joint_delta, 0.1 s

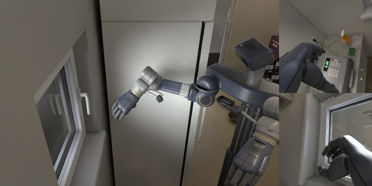R joints 54 100 -57 86 64 -100 1, 541 -356 1443, 0 -48 -88, 97 20 -11, 29, tips 16 27 123, 21 69 125, 4 73 125, -12 74 122, -28 76 109. L joints 37 105 -43 78 69 -110 34, 533 210 1520, 0 0 -100, -100 0 0, 96, tips 15 12 123, 21 -106 124, 4 -106 125, -13 -107 122, -28 -104 102. Torso joints 822. Camera 1047 357 2081, -56 -66 -51, -76 65 0

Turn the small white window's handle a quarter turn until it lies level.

R495503480453457534395504t499494502i500504501m500500500r500500500l500499500 L499503500496500499499500 T498
